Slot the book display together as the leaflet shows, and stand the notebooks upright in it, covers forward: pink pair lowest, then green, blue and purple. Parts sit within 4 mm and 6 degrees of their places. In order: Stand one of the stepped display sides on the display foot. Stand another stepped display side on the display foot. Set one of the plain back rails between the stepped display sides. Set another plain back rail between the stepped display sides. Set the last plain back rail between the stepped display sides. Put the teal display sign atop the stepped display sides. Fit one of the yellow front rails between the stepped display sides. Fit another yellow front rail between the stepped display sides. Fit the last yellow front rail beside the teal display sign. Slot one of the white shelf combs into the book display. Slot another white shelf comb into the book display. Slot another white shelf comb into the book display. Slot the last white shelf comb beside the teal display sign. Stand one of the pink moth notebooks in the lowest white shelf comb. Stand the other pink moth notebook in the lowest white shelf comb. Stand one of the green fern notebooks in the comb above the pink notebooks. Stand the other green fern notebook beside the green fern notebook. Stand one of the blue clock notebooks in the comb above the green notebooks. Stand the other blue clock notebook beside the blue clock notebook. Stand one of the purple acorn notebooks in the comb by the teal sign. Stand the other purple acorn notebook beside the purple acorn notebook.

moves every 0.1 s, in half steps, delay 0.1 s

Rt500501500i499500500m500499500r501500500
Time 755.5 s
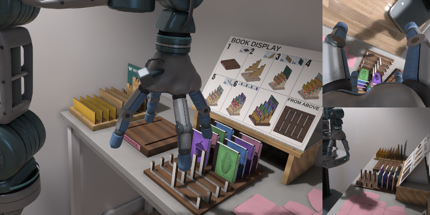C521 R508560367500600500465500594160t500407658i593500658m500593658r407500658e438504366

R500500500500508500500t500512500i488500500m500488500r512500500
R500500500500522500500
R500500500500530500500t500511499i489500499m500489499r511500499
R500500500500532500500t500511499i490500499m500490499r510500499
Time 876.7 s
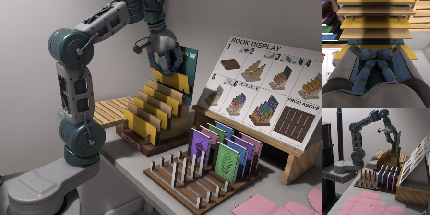C521 R512560492532591526505471595005t500488655i512500656m500513656r487500656e443535435

hold
hold
R500502500
R500506500
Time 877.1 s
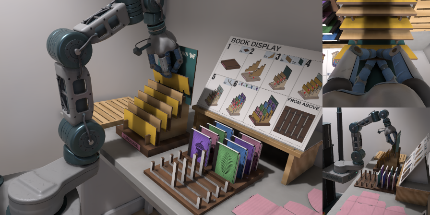C521 R512560492532591526505471595005t500488655i512500656m500513656r487500656e442535435

R498510500
R498510502
R500510502
R500512500
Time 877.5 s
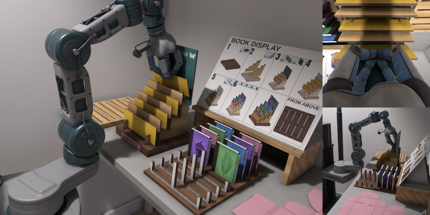C521 R512562493532591526504471596005t500488655i512500656m500513656r487500656e441535434

R500512498
R498510498
R500510500
R498512500
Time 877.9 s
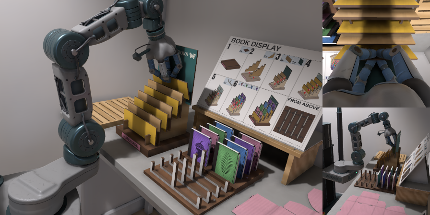C521 R512565492532591526504471595005t500488655i512500656m500513656r487500656e440536433

R498510500
R500506500
R502504500
hold
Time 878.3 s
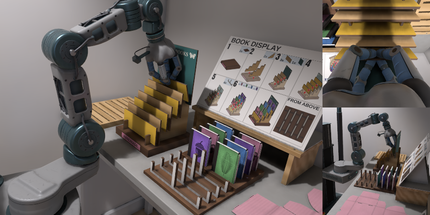C521 R512567492532591526505471596005t500488655i512500656m500513656r487500656e440536433

hold
hold
Rt500517490i469501477m500470478r531501477
Rt500508496i485500491m500485492r515500491
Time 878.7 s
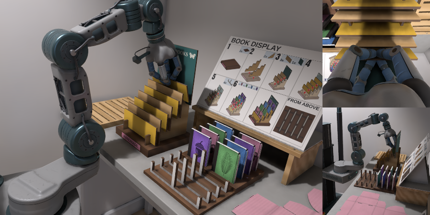C521 R512567492532591526504471595005t500488655i512500656m500513656r487500656e440536433

Rt500499500i501500500m500501500r499500500
Rt500498500i502500500m500503500r498500500
R500498500502500498500t500496500i504500500m500504500r496500500
R500496500502500496500t500493500i508500500m500507500r493500500
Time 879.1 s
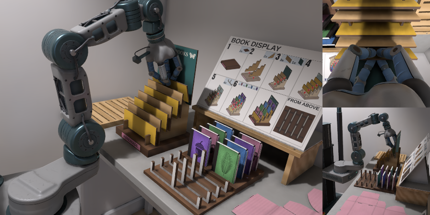C521 R512567492532591527504471595011t500486656i514500657m500516657r484500657e440536433

R500492498505500494500t500491501i509500500m500507500r492500500
R498488498507500493500r495500500
R499486494512500485500t500497501i503500500
R496486496516500480500i499500500
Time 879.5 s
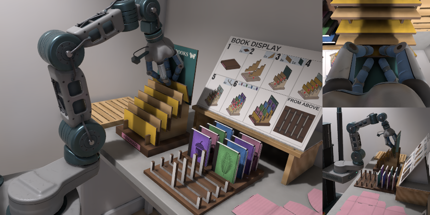C521 R512565492537588530503466594027t500477657i523500657m500523657r477500657e438536430

R496490498512500485500t500503499i494500498m500495498r505500498
R500496498505500494500t500499500i501500500m500501500r499500500
Rt500503499i496500499m500496499r504500499
Rt500505498i493500497m500493497r508500497
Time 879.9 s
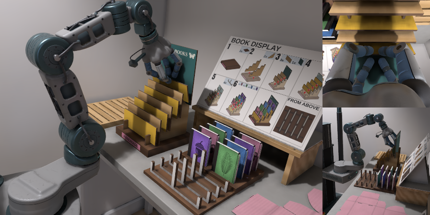C521 R512563492544582536500460592025t500477657i521500656m500522656r479500656e432538426

Rt500508497i489500495m500489495r511500495
Rt500500502i501500502m500501502r499500502
Rt500499503i502500504m500503504r497500504
R502500502t500500502m500503504r497500504
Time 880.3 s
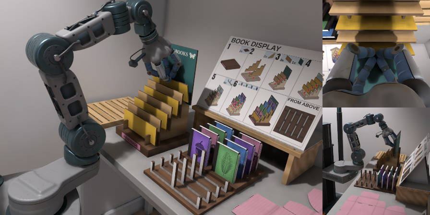C521 R512563492544582536500460592015t500482656i515500655m500516655r485500655e432538426

Rt500504500i498500501m500499501r502500501
R504500502t500505500i496500500m500496500r504500500
R504500502t500501499i497500498m500498499r502500499
R504502502t500504498i493500497m500493497r507500497
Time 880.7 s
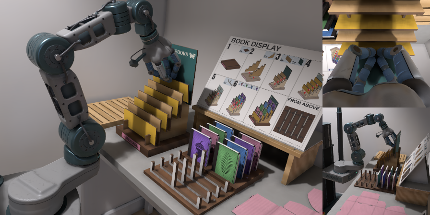C521 R512563492544582536500460592011t500485657i515500657m500516657r485500657e433538426

R504506502t500501500i499500500m500500501r501500500
R504508502t500503500i496500499m500497499r504500499
R502508502t500505498i493500497m500493497r507500497
R500508500t500500501i502500501m500500501r499500501
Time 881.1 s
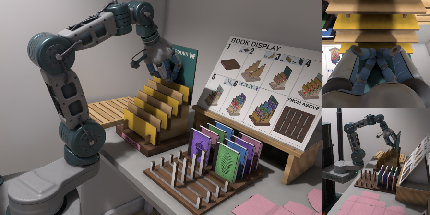C521 R513565493544582536500460592007t500487657i512500656m500513656r488500656e433538426

R500506500
hold
hold
R493486493t500496499i504500500m500503500r496500500
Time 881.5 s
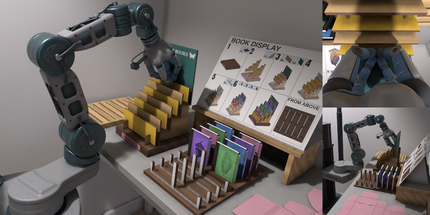C521 R513566493544582536500460592008t500487658i514500657m500514657r487500657e433538426

R486476484t500493499i506500500m500506500r493500500
R487480474498500502500t500494500
R494490463496500504500
R501502440489500509500
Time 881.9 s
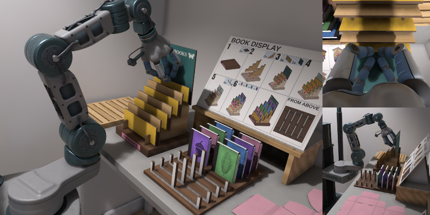C521 R511562489543583536500461592019t500480657i519500657m500519657r481500657e432538425

R505512416485500512500
R509518402480498514500
R510520394480498516500
R510522394480500516500
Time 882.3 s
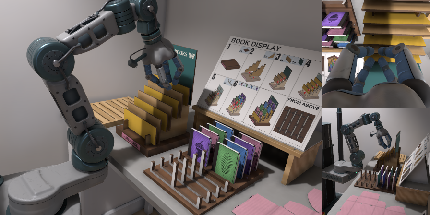C521 R512565471536590526502471596021t500480657i519500657m500520657r480500657e436540418

R512524395480500516500e519500472
R511524397480498516500e514500479
R512524395480498516500e512498483
R514528395484500514500e512498481
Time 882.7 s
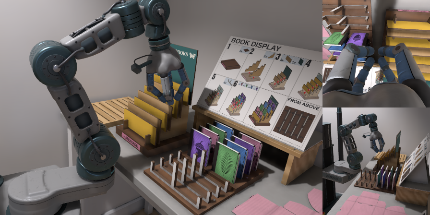C521 R514570448526596513504485599021t500480657i520500657m500520658r480500657e440540410

R515530397488502515500
R517536399490502515500
R517544401490502517500
R514554411490502517500
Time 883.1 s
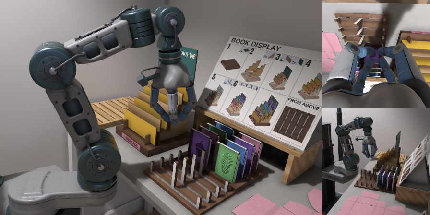C521 R517577426515599505505494600021t500480657i520500657m500520658r480500657e443540404

R513560421492502517500
R509562435494502515500
R508560449496502514500
R503552470
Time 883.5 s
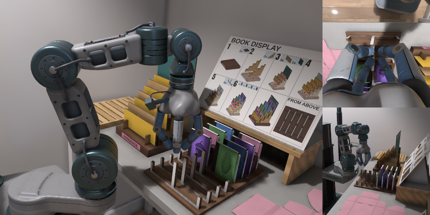C521 R519590411503600500507499600021t500480657i520500657m500520658r480500657e447538401

R502544486500500504500
R500536496
R500530498
R500516502
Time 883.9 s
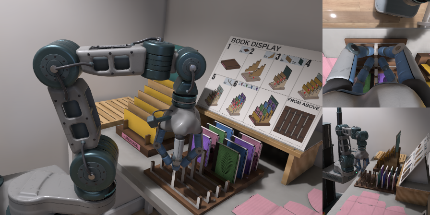C521 R520600408499600500507500600021t500480657i520500657m500520658r480500657e448538401

hold
hold
R500500500
Rt500505500i496500500m500495500r504500500
hold
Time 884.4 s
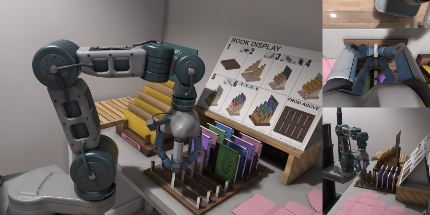C521 R519601408500600500507500600021t500480657i520500657m500520658r480500657e448538401

Rt500505500i496500500m500495500r504500500
Rt500505500i495500500m500495500r504500500
Rt500503500m500495500r504500500
Rt500500499i495500500m500500499r499500500
Rt500506497i493500496m500491495r508500496
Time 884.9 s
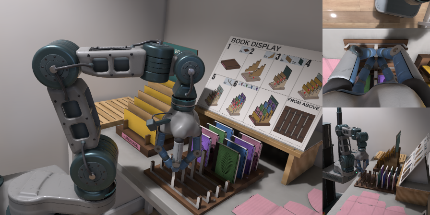C521 R519600408500600500507500600010t500486658i514500658m500515659r484500658e448538401

Rt500516491i479500487m500477486r522500487
Rt500519489i475500483m500472482r528500482
Rr527500483
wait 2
R500498500i477500485
R500490500e500490504
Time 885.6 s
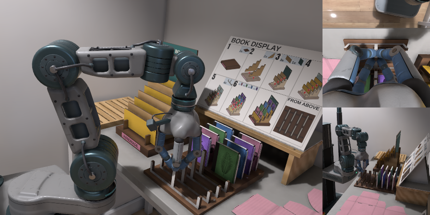C521 R519601408500600500507500600007t500488657i512500656m500513657r485500657e448538401

R500480500e500478504
R500468500e500466502
R500460500e500460500
R500450500e500458500
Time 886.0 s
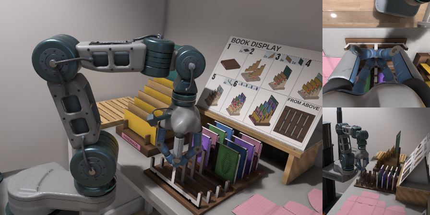C521 R519595408500600500507500600007t500488657i512500656m500513657r485500657e448532401

R500448500e500458500
R500452500e500458500
R500456500e500458500
R500458500e500458500
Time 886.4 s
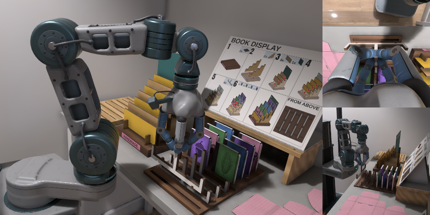C521 R519586408500600500507500600007t500488657i512500656m500513657r485500657e448525401

R500460500e500458500
R500460500t500516491m499473483r527500483e500458500
R500460500m499473483e500458500
R500458500m499473483e500458500
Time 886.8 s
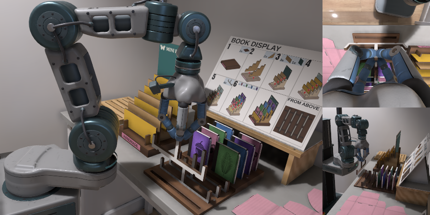C521 R520577408500600500507500600007t500488657i512500656m500513657r485500657e448516401

R500456500m498473483e500458500
R500458500m498473483e500458500
R500460500m498473483r527500482e500458500
R500460500m498473483e500458500
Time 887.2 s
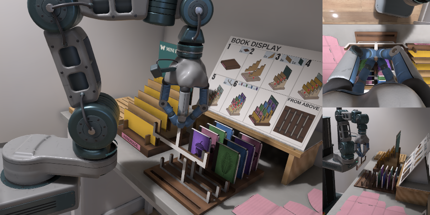C521 R519568408500600500507500600007t500488657i512500656m500513657r485500657e448507401

R500458500m498473483e500458500
R500458500m498473483e500458500
R500458500t499516491m498473483e500458500
R500460500t499516491m498473483e500458500
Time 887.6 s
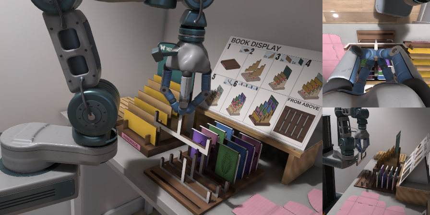C521 R520559408500600500507500600007t500488657i512500656m500513657r485500657e448498401

R500460500t499516491m498473483e500458500
R500460500t499516491m498473483e498458500
R500466500t499516491m498473483e498458500
R500476500t499516491m498473483e498464500
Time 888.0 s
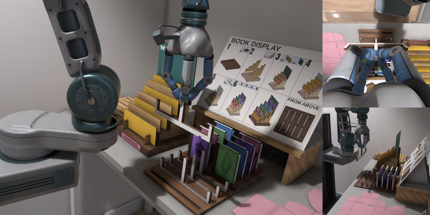C521 R520550408500600500507500600007t500488657i512500656m500513657r485500657e448489401

R500486500t499516491m497473483e498480500
Rt499516491m497473483
Rt499516491m497473483
Rt499516491m497473483
Rt499516491m497473483
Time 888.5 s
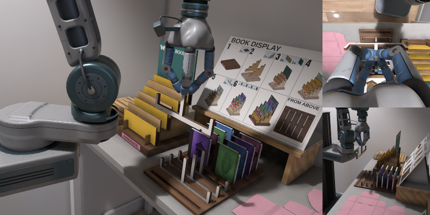C521 R519547408500600500507500600007t500488657i512500656m500513657r485500657e448484401

Rt499516491m497473483
R495500510t499516491m497473483
R487500529t499516491m497473483
R476504554t499516491m497473483
R468512575500502500500t499516491m497473483r528500482
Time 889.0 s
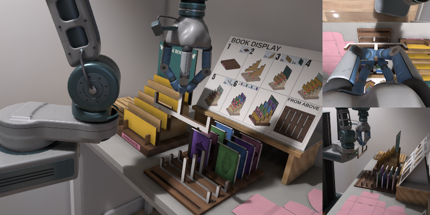C521 R518547412500600500507500600007t500488657i512500656m500513657r485500657e447485402

R462520588t499516492m497473483
R459526594502502498500t499517490i475500483m497472481r529500480
R457532596t499520488i472500480m497469478r532500477
R455536596t499522486i469500477m497466475r535500473
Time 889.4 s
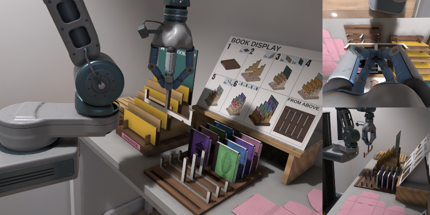C521 R508553433501600500508500600006t500488657i512500656m500513657r485500657e441487404

R457536596t499523486i468500476m497464473r537500472
R457536594t499522486m497464473
R458536592t499522486m497464473
R458536592502502500500t499522486m497464473
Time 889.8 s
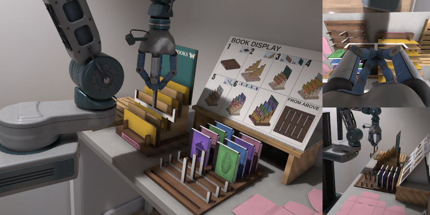C521 R500560450501600500509500600006t500488657i511500656m500513657r486500657e442487407

R462534586t499522486m497464473
R468532575t499522486m497464473
R473530561t499522486m497464473
R478528550t499522486m497464473
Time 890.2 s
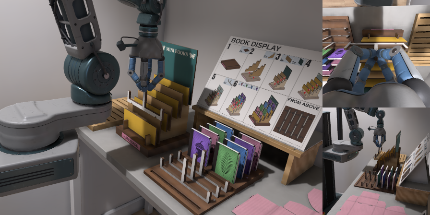C521 R492567468501600500510500600006t500488657i511500656m500513657r486500657e445485414

R488524535t499522486m497464473
R498522518t499522486m497464473
R502516504t499522486m497464473
R502508500t499522486m497464473
